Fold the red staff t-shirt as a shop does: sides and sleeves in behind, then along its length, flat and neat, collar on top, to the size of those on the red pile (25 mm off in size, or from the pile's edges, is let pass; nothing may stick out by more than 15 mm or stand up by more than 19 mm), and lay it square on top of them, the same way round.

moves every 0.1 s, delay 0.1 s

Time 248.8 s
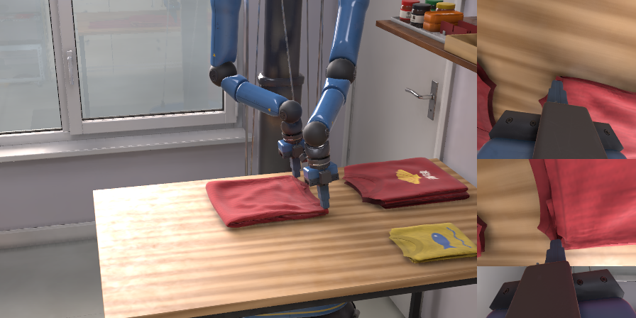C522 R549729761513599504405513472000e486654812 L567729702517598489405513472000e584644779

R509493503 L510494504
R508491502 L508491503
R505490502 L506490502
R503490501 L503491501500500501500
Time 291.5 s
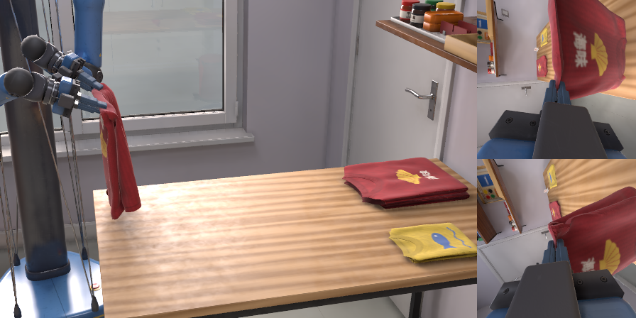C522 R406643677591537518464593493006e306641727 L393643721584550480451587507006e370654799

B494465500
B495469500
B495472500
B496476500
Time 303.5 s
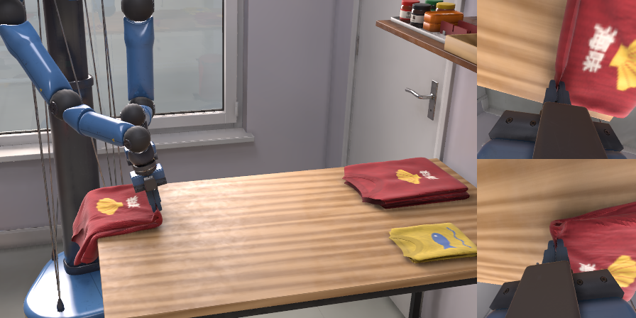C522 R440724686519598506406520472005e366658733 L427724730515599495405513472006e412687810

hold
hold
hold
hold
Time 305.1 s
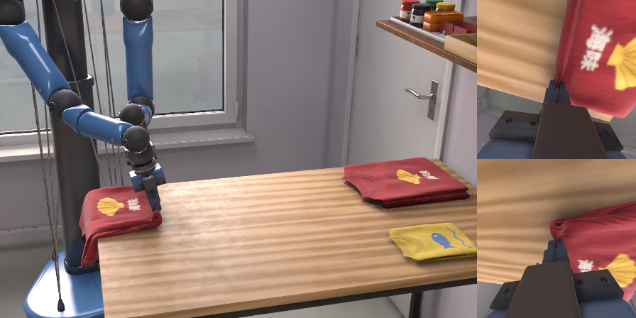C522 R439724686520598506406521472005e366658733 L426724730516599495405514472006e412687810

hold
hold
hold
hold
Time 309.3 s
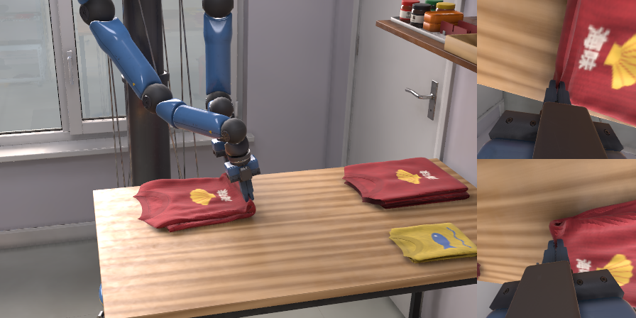C522 R508724704520598506406521473005e435658751 L495724748516599495405514472006e481687828

hold
hold
R500500500 L500500500
R502501501500500501500 L501501501
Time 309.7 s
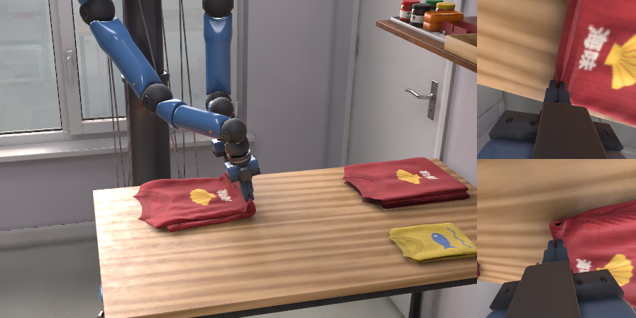C522 R508724704520598506406521473005e435658751 L495724748516599495405514472006e481687828

R504503502499500502500 L503503501500500501500
R505504502499500502500 L505504502
R506506501499500502500 L505505502500500501500
R506506501499500502500 L505505502
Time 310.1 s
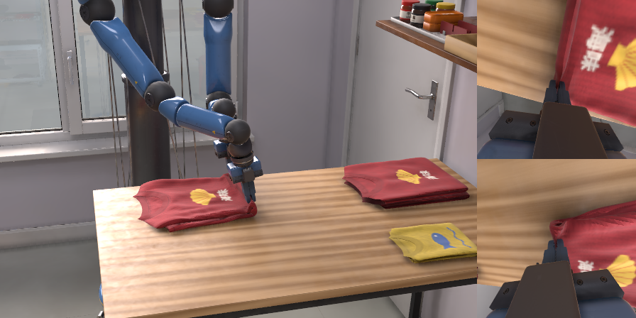C522 R509725704518598505406518473005e437656751 L496726748515599495405513472006e481687828

R506506502499500503500 L505505502500499501500
R506506502 L505505502
R506505502499500502500 L505504501500500501500
R505505502499500502500 L505504501501500501500
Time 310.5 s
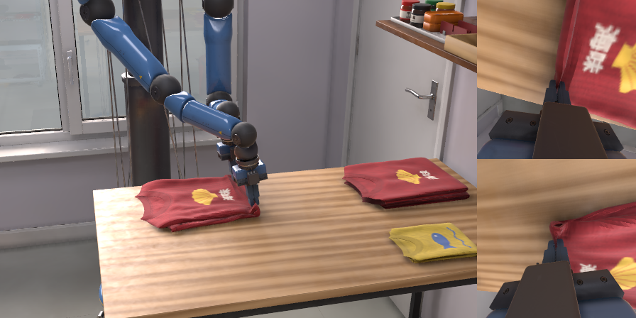C522 R512728705514599504405515472005e442650749 L499728749513599496405512472006e482687829

R503503502 L503503501
R502502501500500501500 L502502501
hold
hold
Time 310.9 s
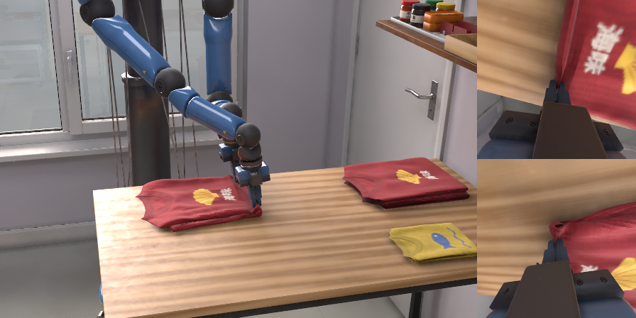C522 R513729705512599503405512472005e445645748 L500729749513599496405511472006e482687829

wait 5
L501501500
hold
hold
hold
B501503500
B506513500
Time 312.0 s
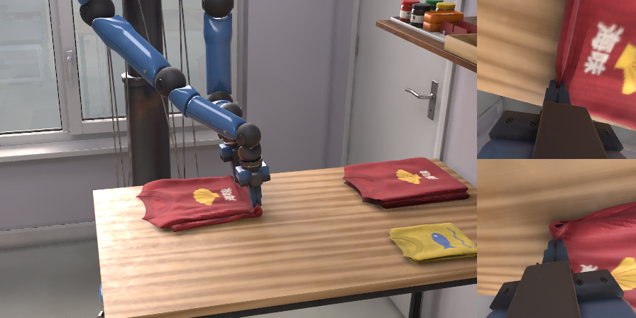C522 R513729706512599503405512472005e446644748 L500729749513599497405511472006e482687829

B511525500
L504501500500500501500 B515533500
B514531500
B509520500
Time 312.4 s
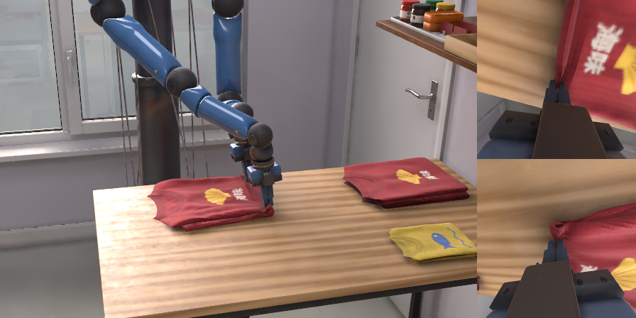C522 R525729706512599503405513472006e456644748 L512729750513599497405511472006e492687829

B504510500
B507513500
B514525500
B520537500
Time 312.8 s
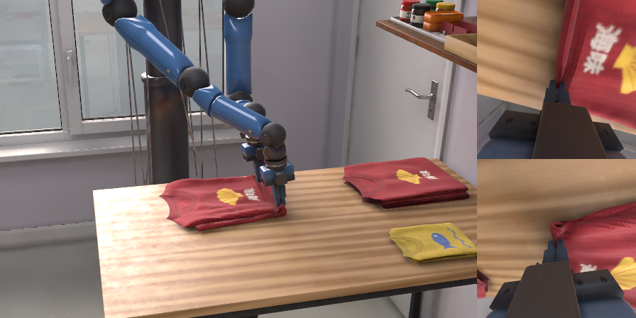C522 R532729706513599503405513472005e465644748 L519728750513599496405512472006e501687829

B523543500
B523542500
B517532500
B508516500
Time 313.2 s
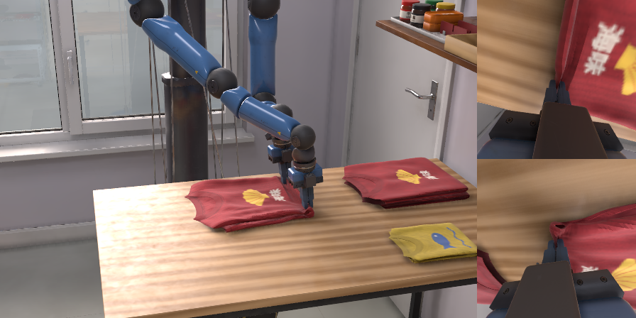C522 R556730705511599503405511472006e484644747 L542730748511599496404510472006e520687828

hold
R491499500 L492498500
hold
hold
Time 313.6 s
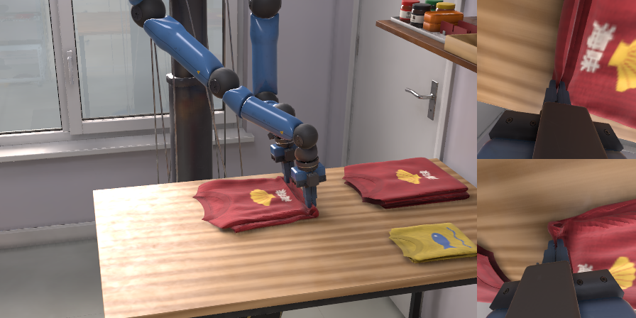C522 R555729705513599503405513472005e488644747 L541729748513599497405512472006e525687828

hold
hold
hold
hold
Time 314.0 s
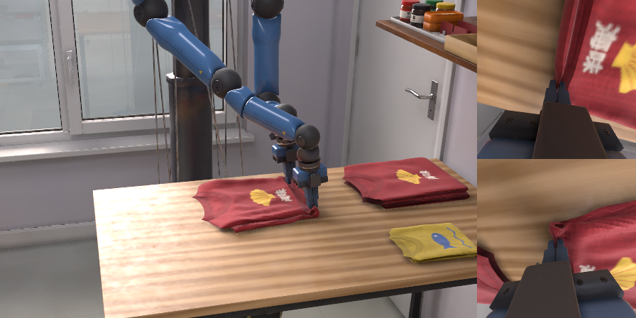C522 R557730705512599503405512472005e488644747 L543730749512599497405510472006e525687828

hold
R500500500
hold
hold
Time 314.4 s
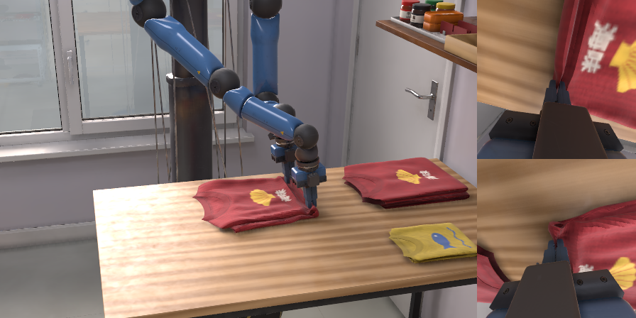C522 R556729705512599503405513472005e488644747 L543729748512599497405511472006e525687828

hold
hold
R500500500500500498519 L500499500501500499519
R502499500499500496538 L501499500502500497538
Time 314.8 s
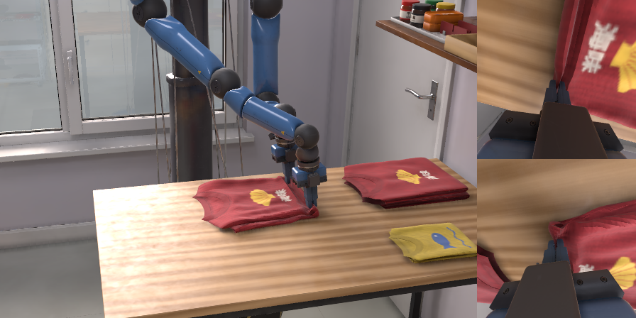C522 R556729705512599503405513472005e488644747 L543729749513599497405511472006e525687828

R503499501499501495500 L503499501502500496500
R505498502499501495500 L506498502502500497500
R506498502499500495500 L507498502502499497500
R507497502499500495500 L507498502502499496500
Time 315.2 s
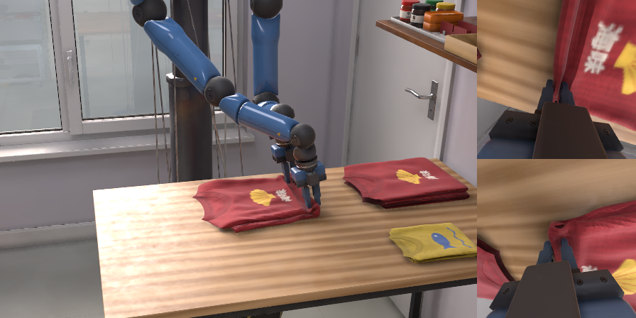C522 R558729705520598502406519473028e484652750 L544729749517598500405517473024e525687827

R506498502500500495500 L506498502502500496500
R506498502500500495500 L505498502502500497500
R503500501 L503500501
R500502500 L501503500
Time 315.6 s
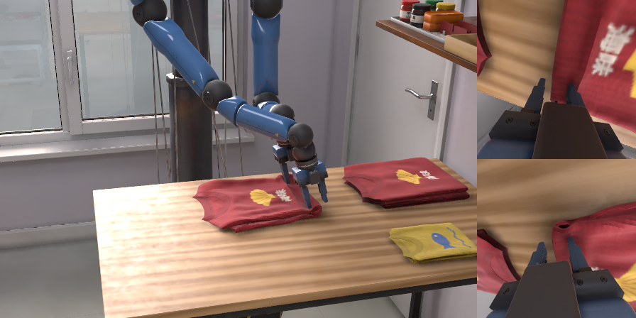C522 R560728706526596501407526473043e482655752 L547728750522597503406522473044e525687826

R500503500 L500504500
R500503500 L499504500
R501501501 L500502500
R502501501 L502500501
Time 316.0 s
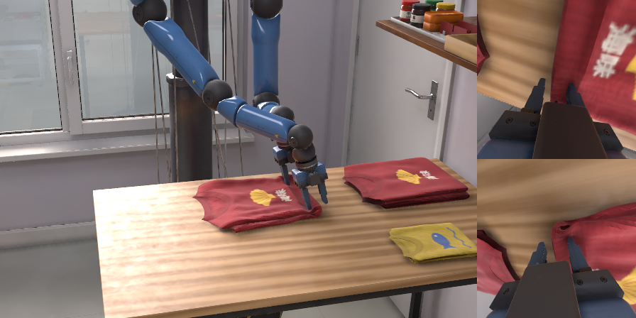C522 R561729706526596501407526473043e482655751 L547730750522597503406522472044e525687826

R504500501 L503500502
R506500502 L504500502
R508500503 L505500501
R509499503 L506500501
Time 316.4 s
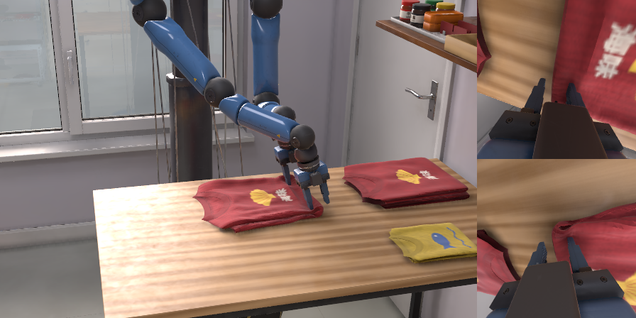C522 R562729707526596501407526473043e484653751 L548729750522597503406522472044e525687826

R508500503 L506500502
R508500502 L505500502
R506500502 L504500502
R505499502 L503500501
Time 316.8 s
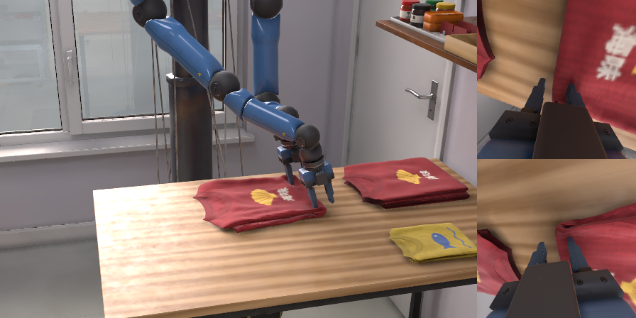C522 R566729708526596501407526473043e488647750 L551730751522597503406522472044e525687827

R504500501 L502500501
L502500501
hold
L500500500
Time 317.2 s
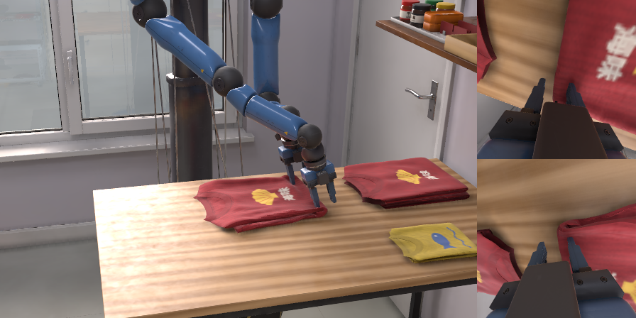C522 R567729708526596501407526473043e490643749 L552730751522597503406522472044e525687827

hold
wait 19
R501497501 L500497500
R501494501 L500494500
R497493499 L499493500
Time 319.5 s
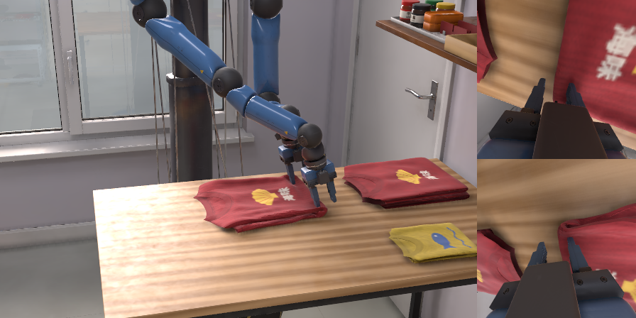C522 R568728708526596501407526473043e490644749 L552729751522597503406522472044e525687827

R493493498 L496493499
R489495497 L493495498
R487498496 L493498497
R488502496 L494501498
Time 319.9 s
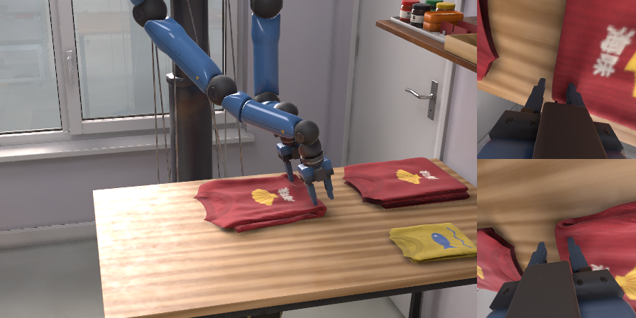C522 R564726707526596501407526473043e486651751 L550726751522597503406522473044e525687826

R490504497 L494503499
R494505499 L496506499
R498507500 L499507499
R500505500 L500505500
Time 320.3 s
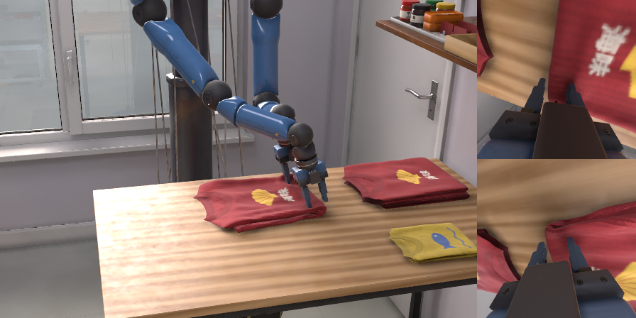C522 R561728706526596501407526473043e482655752 L548728750522597503406522473044e525687826

R500503500 L500503501
R501502501 L501502501
R503501501 L502501501
R505500502 L504500501
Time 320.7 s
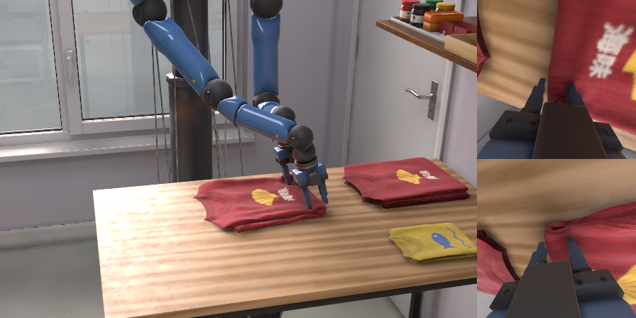C522 R561729706526596501407526473043e482654751 L548730750522597503406522472044e525687826

R507499502 L506500502
R509500503 L507500502
R509500503 L507500502
R509500503 L508500503
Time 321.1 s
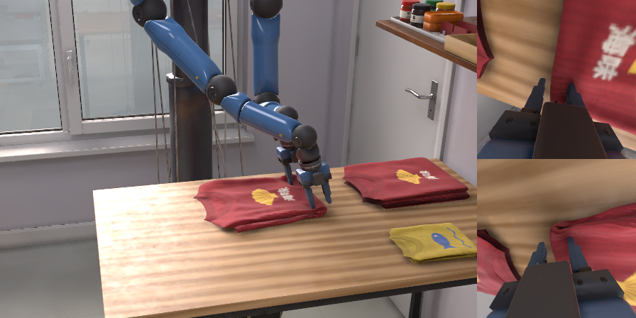C522 R564730707526596501407526473043e485651751 L550730751522598503406522473044e525687827

R509500502 L507500503
R508499502 L506500502
R506499502 L505500501
R504500502 L503500501
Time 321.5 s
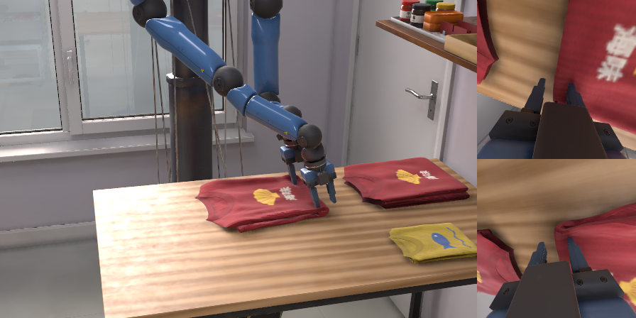C522 R568729708526596501407526473043e491643749 L553730752522598503406522473044e525687827

L502500501
hold
R501499500
Re496508503
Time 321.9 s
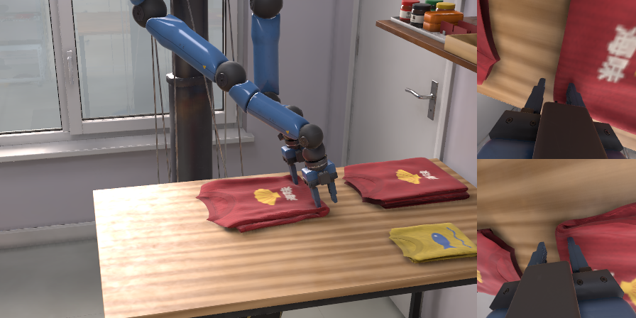C522 R568729708526596501407526473043e493639748 L554730752522597503406522472044e525687827

Re495510503
Re498503502
Re499500501
Re499500501
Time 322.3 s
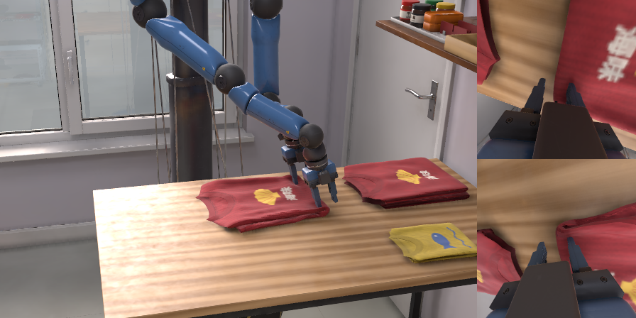C522 R569729708526596501407526473043e492641749 L554730752522597503406522472044e525687827

R500499500 L500499500
R500498500 L500498500
R500497500499500500500 L500497500
R500494500 L500494500
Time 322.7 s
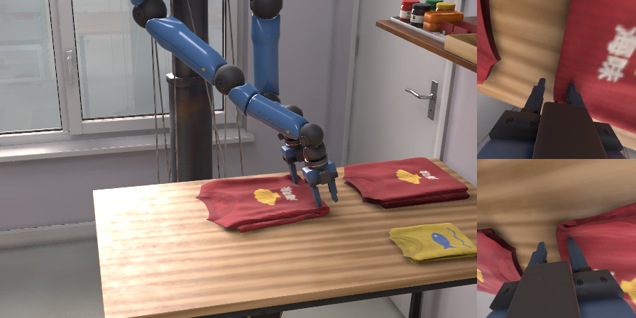C522 R569729708526596501407526473043e492642749 L554729752522597503406522472044e525687827

R500490500499500501500 L500490500499500500500
R499487500 L499488500498501501500
R497487500499499502500 L498488500498501501500
R494489497499498503500 L495490499498500502500
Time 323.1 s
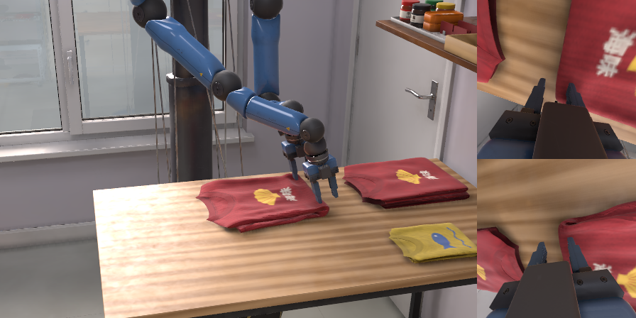C522 R568724708525597500407524472043e489647751 L554725752521598501406521473044e526687827

R489491494499498503496 L490492497497500503500
R479493487500498504500 L483494493497500503500
R469493481500497505492 L475496491498500503500
R461494475499497505500 L469497489498500503500
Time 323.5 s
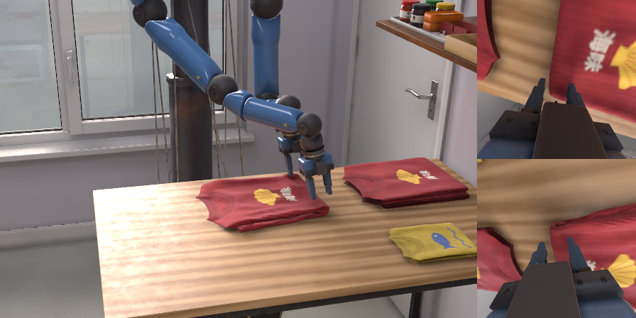C522 R561720704520598499407518469036e486650751 L548722750517598497405516472044e525688827

R456496472499497504497 L466497488498500503500
R456497471500498504500 L466498488498500503500
R457499472500498505497 L468499488498501503500
R458500472500497505500 L470501489498501504500
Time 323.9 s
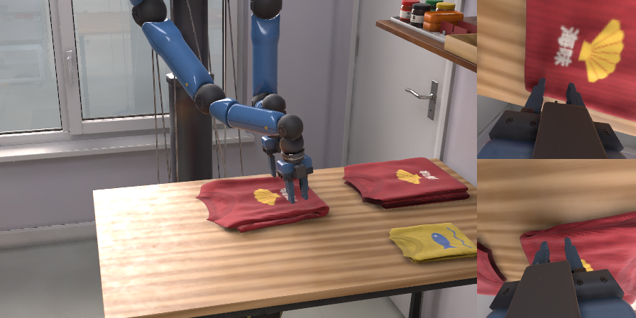C522 R542718692513599499407512465029e477657747 L533721745513599494405511472044e524687825

R459502472500497505496 L472502490498500504500
R458504470499497504500 L473504490499500504500
R457506471500497504500 L473507490499500503500
R462507474500498505500 L476508492499500503500
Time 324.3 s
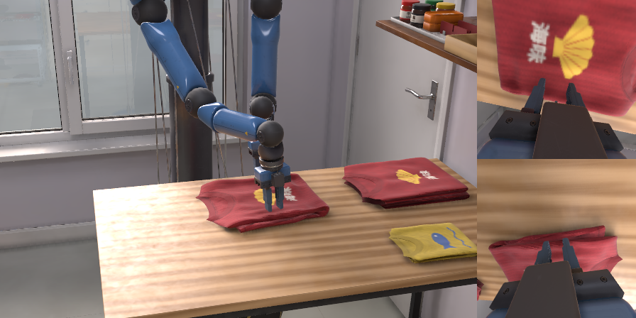C522 R526720681507600499408507461025e469659742 L522722741508599492404506472044e522687822

R469507478500498505500 L481508494499500504500
R479506485499498503500 L488509496499500503500
R488506492499499502500 L494509498499500502500
R493507496 L498509500
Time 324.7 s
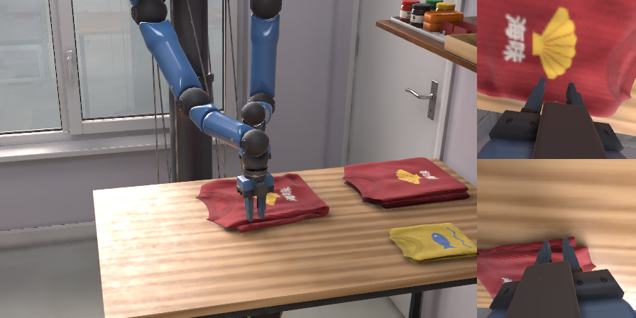C522 R511723671501600500409501458025e465657737 L513726738504599491404501472044e521686820

R495507497 L499509500
R497506498 L499509500
R499504499 L499508500
R500503500 L500505500
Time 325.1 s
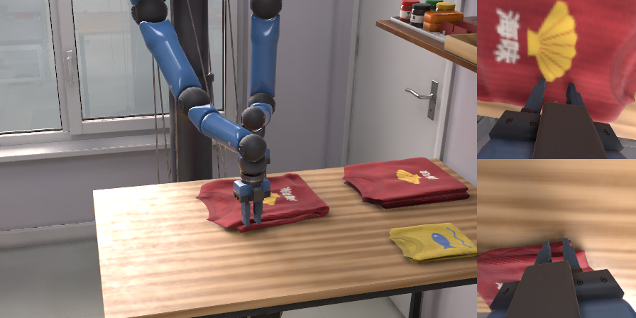C522 R509726670500600500409500458025e464657736 L513731738503599490404501472044e521686821

hold
L500501501
R500500500
hold
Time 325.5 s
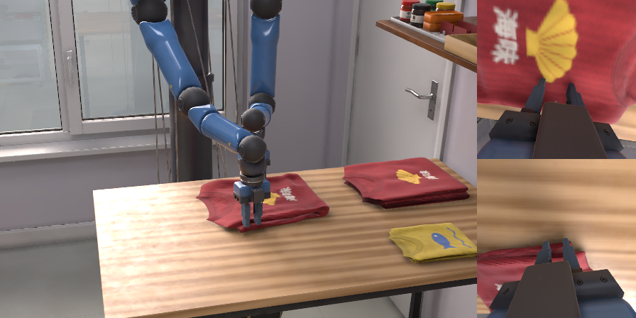C522 R509727670500600499409500458025e464656736 L513731738503599490404500472044e521687822

hold
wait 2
R500502501501499500500
R500504501
R500505501
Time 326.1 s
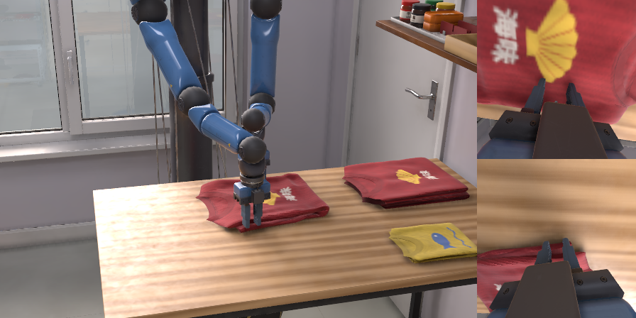C522 R509728670500600500410501457025e465656735 L513731738503599490404500472044e521687822

R500507501500500501500
R500508501
R500506501
R500505502500500500497
